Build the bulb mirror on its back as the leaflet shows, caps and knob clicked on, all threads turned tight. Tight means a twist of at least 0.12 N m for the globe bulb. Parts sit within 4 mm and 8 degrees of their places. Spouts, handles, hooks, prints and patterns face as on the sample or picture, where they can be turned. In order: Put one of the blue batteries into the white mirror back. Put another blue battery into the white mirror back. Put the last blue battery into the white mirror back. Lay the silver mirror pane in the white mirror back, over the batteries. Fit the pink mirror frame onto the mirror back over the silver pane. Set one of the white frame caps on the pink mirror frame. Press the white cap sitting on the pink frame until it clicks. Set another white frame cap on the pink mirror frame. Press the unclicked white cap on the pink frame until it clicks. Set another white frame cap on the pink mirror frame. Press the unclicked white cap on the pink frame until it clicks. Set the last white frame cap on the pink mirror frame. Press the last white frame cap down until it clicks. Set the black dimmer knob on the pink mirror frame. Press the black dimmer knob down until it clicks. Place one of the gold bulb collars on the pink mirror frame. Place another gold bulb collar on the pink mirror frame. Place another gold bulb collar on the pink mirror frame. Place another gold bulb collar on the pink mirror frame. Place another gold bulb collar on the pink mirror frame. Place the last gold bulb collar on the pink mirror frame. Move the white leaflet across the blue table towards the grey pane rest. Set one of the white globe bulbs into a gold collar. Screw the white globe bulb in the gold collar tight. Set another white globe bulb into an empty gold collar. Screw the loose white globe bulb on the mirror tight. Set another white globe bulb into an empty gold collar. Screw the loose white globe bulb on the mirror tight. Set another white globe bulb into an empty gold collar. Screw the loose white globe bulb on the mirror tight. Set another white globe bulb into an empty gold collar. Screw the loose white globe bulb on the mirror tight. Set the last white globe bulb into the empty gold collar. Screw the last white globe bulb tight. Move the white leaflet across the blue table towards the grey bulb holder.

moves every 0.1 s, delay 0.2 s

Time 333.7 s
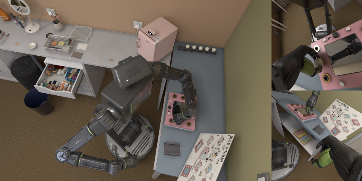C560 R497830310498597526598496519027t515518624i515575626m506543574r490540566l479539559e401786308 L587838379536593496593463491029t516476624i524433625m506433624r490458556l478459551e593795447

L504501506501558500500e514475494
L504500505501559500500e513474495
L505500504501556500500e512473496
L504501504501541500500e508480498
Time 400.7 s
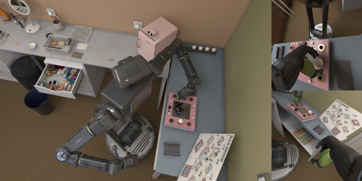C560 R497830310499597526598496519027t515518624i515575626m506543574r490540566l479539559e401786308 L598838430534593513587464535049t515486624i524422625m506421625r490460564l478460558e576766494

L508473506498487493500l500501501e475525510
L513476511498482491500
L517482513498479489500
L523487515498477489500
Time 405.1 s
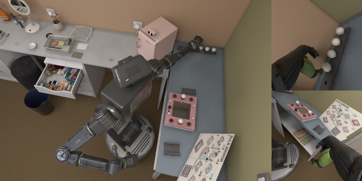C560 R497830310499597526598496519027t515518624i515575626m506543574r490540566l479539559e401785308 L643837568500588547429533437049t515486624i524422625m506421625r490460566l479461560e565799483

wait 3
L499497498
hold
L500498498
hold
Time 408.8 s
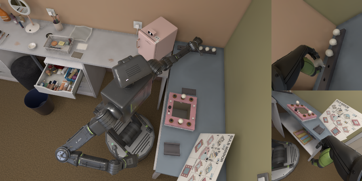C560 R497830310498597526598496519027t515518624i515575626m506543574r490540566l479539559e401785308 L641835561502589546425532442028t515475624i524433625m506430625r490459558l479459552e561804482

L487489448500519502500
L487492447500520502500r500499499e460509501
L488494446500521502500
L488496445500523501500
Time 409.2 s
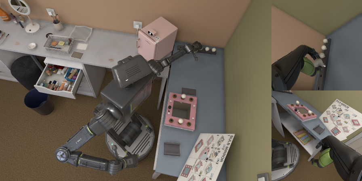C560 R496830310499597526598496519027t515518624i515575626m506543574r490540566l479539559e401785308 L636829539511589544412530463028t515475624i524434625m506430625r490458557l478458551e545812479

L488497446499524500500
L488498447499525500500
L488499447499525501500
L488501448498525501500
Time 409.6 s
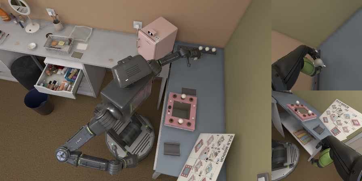C560 R496830310499597526598496519027t515518624i515575626m506543574r490540566l479539559e401785308 L631827516525589539404529495028t515475624i524434625m506430625r490458556l478458551e528814480

L488501447497526500500
L489501448497526500500e482487511
L490501448498525501500
L490502448498525501500
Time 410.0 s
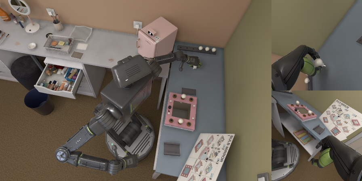C560 R496830310499597526598496519027t515518624i515575626m506543574r490540566l479539559e401785308 L627827496536589528408529526028t515475624i524434625m506430625r490458556l478458551e516809484

L490502448498525500500
L489502448499524500500
L490501448499523499500
L490501449499522499500e508498504
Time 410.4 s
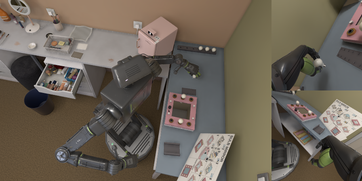C560 R496830310499597526598496519027t515518624i515575626m506543574r490540566l479539559e401785308 L623828470543590509426529561028t515475624i524434625m506430625r490458556l478458551e512803488

L490502451499521500500e511500502
L491502453499520500500
L491501455498518499500
L491502458498517499500
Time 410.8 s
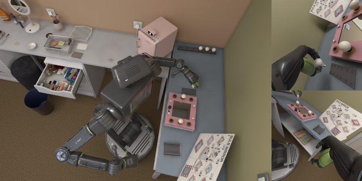C560 R496830310499597526598496519027t515518624i515575626m506543574r490540566l479539559e401785307 L618828447545589494450530581028t515475624i524434625m506430625r490458556l478458551e515802491

L491503463498515499500
L493505472498511500500
L497509485499505500500
L500509494
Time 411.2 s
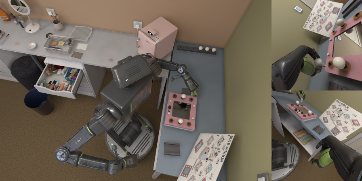C560 R496830310499597526598496519027t515518624i515575626m506543574r490540566l479539559e401785308 L615829431544588483470533590028t515475624i524434625m506430625r490458556l478458551e521803491

L500505498
L500502499500501500500
hold
L501500500
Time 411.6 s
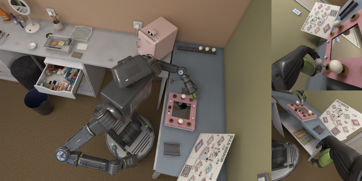C560 R496830310499597526598496519027t515518624i515575626m506543574r490540566l479539559e401785308 L614833427543588480474533591028t515475624i524434625m506430625r490458556l478458551e522804490

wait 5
L501501500
Li499504499m501508498r500499500
hold
hold
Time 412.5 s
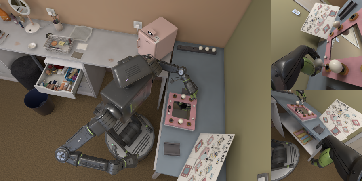C560 R496830310499597526598496519027t515518624i515575626m506543574r490540566l479539559e401785308 L614833427543588480475533591028t515475624i524434625m506430625r490458556l478458551e522804490

L500500502496500497500
L499501505493500494500
L499502505494500494500
L500503502497500496500
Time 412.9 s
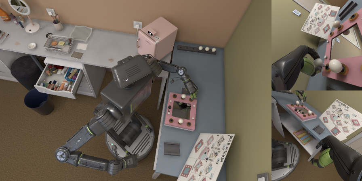C560 R496830310499597526598496519027t515518624i515575626m506543574r490540566l479539559e401785308 L614833427544587478475536590028t515475624i523434625m507430626r490457556l478458551e521804490

L501505500
L501506499
L500507499
L500507499
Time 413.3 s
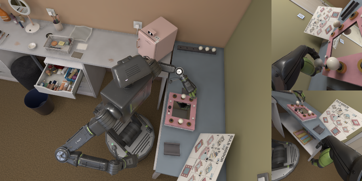C560 R496830310499597526598496519027t515518624i515575626m506543574r490540566l479539559e401785308 L614835428550582473478542588028t515475624i523434625m507430626r490457556l478458551e516806487

L500505499
hold
L500500500
hold
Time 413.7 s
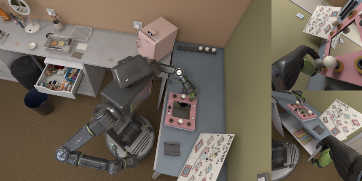C560 R496830310499597526598496519027t515518624i515575626m506543574r490540566l479539559e401785308 L614837428550582473478542588028t515475624i523434625m507430626r490457556l478458551e516807486

L500500500500501501500
L500500500500506501500
L501501501500512500500
L501501503500520500500
L501501503500526501500
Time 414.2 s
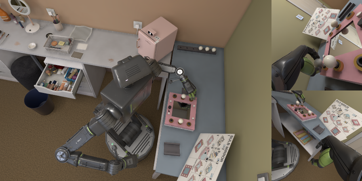C560 R496830310499597526598496519027t515518624i515575626m506543574r490540566l479539559e401785308 L614837428548582470483543589028t515475624i523434625m507430626r490457556l478458551e518807486

L502501503501528501500
L503501503501529501500
L503501503500529501500
L503501502500529501500
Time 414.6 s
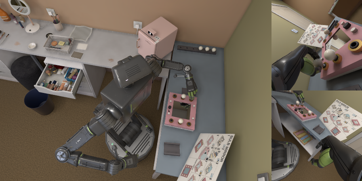C560 R496830310499597526598496519027t515518624i515575626m506543574r490540566l479539559e401785308 L614837429534582454517543589028t514475624i523434625m507430626r490457556l478458551e531805489

L503501502501529500500t503489498m500508497
L503501502501528500500
L502501502501522501500
L501501501501515501500
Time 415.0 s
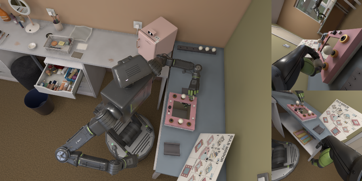C560 R497830310499597526598496519027t515518624i515575626m506543574r490540566l479539559e401785308 L615837429512582444552543574028t515475624i523434625m507430625r490457556l478458551e551801489

L500501501501508500500
hold
hold
L499500500t501492499i499502500m500506498
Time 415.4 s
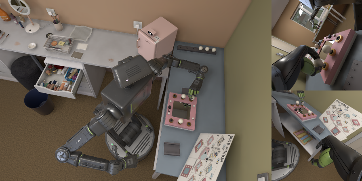C560 R497830310499597526598496519027t515518624i515575626m506543574r490540566l479539559e401785308 L615837429502582443565543563028t515475624i523434625m507430625r490457556l478458551e562798486

L500499499502500500500t500497500i500501500m500502500
L500499497503499500500t500501500i500499500m500499500
L500498496505497499500t500503500i500497500m500497500
L500497496510494497500t500504500i500495500m500495500
L499497496517490496500t500508500i500490501m500492500r500502503l500501503
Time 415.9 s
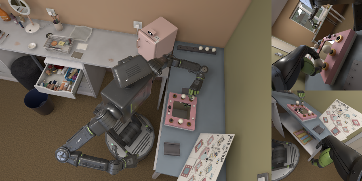C560 R497830310499597526598496519027t515518624i515575626m506543574r490540566l479539559e401785308 L615837429502583445564541564030t515477625i523434625m507430626r490457556l478458551e563798486

L499497495525486496500r500501503
L499497493531483496500t500504500i500494500r500502507l501502506
L500497491534481497500r500501505l500501503e518465513
L500498490535479499500r500500504
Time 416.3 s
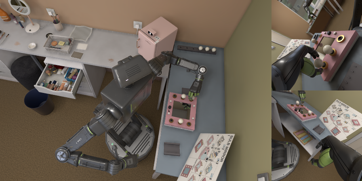C560 R497830310499597526598496519027t515518624i515575626m506543574r490540566l479539559e401785308 L615837428511594469555520581046t515484625i523424626m507422625r490458559l478459553e560793491

L501500492531478502500r500500502l500500502
L503500494524476503500r500500502
L503499497513472502500
L502499499504467501500r500501501l501500502
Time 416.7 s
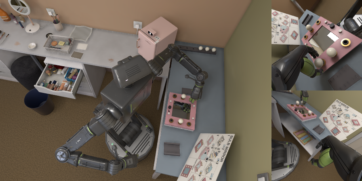C560 R496830310499597526598496519027t515518624i515575626m506543574r490540566l479539559e401786308 L615837427512597523529474592049t515485625i523422625m507421625r490459564l478461556e572777493

L502500501500460500500
L502500501499455500500
L503499501499453500500
L503499501500453500500
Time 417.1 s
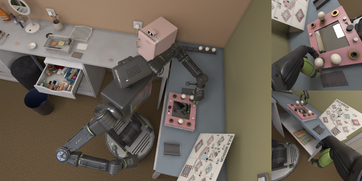C560 R497830310498597526598496519027t515518624i515575626m506543574r490540566l479539559e401786308 L616836427494593536484464592049t515485625i523422625m507421625r490460566l479461559e574775492

L503499502500452500500
L503499502500452500500
L502499502500452500500
L501499503500452500500
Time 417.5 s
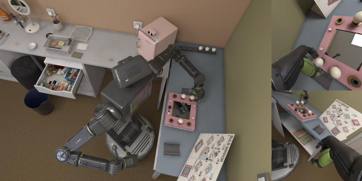C560 R497830310499597526598496519027t515518624i515575626m506543574r490540566l479539559e401786308 L616836427472593523428464559049t515485625i523422625m507421625r490460566l479461559e570780493

L500499503500453500500
L500500503500452500500
L499499503501452500500
L499499502501454500500e501516487
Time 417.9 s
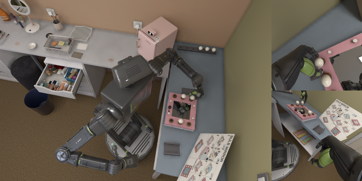C560 R497830310499597526598496519027t515518624i515575626m506543574r490540566l479539559e401786308 L616836428464593498407464497049t515485625i523422625m507421625r490460566l479461559e567788491

L499500501500465500500e505503493
L499500501500477500500e507495499
L500499501500488500500
hold
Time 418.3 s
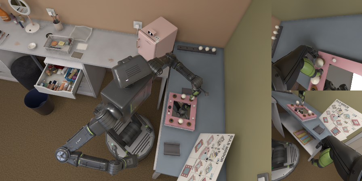C560 R496830310499597526598496519027t515518624i515575626m506543574r490540566l479539559e401785308 L616836428471593479424464445049t515485625i523422625m507421625r490460566l479461559e567794486

hold
hold
L500500500500502500500t500487500i500511500m500512500e502494503
L500501500500503500500i500512500e504490505
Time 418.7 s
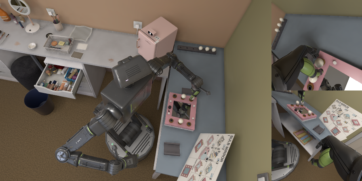C560 R497830310499597526598496519027t515518624i515575626m506543574r490540566l479539559e401786308 L616836428475593474434464434049t515485625i523422625m507421625r490460566l479461559e568794486

L500501500500504500500t500489500i500511500m500511500e504489505
L500501499500507500500t500497499i500499500m499500499e504488505
L501501499500516500500t501489497i500501499m499502498r500499498l500500498
L501501498500525500500t501482495i499505498m499505497r500500497
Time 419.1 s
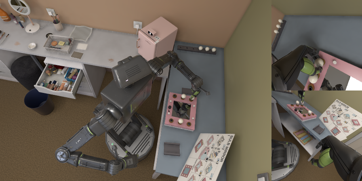C560 R497830310499597526598496519027t515518624i515575626m506543574r490540566l479539559e401786308 L616837428474593475432464436031t515477625i523431625m507431626r490460566l479461559e569790488

L502500497500537500500i499506498r500500497l501500497
L502500497500546500500t500481495i499509498m500509498r500500497e500485508
L502500497500550500500r500500497l501499498
L501500496500552500500t500482495r500500497l500500498
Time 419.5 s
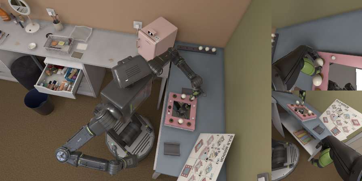C560 R496830310499597526598496519027t515518624i515575626m506543574r490540566l479539559e401785308 L616837428467593487413464466029t516475624i523431625m506431625r490460563l479461557e570784491

L499500496500551500500m500508497r500500497l500500498
L498501496500551500500l500500498
L498501497500551500500r500499497l500499498
L497500497500551500500
